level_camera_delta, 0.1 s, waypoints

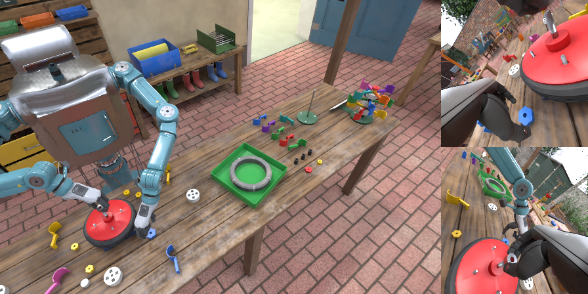R -480 773 452, -1 100 0, 99 1 -16, 17, tips 15 30 125, 23 62 125, 7 63 125. L -323 894 423, 0 100 0, 31 0 95, 36, tips 15 -11 124, 15 -82 125, 6 -44 75. Base. Camera 946, -3 72 69, 100 4 0

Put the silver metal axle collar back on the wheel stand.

R502506498500500500486t501515496i499493498m500492497 L501499500500500500499t500500500i500499500m500499500 B500500500
